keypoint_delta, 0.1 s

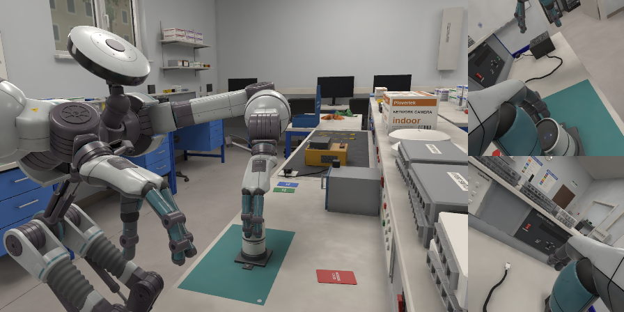R -134 265 506, 21 95 -24, 77 -31 -56, 119, tips 21 -14 152, 30 130 154, 6 130 154. L 43 361 817, 0 100 1, 13 -1 99, 68, tips 21 -14 153, 34 -102 155, 9 -102 154. Base. Camera 458, -1 22 97, 100 2 0

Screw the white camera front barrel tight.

R500499500499501500499501500t500500500i500500500m500500500 L499499502478501497525499498t500500500i500501500 B500500500
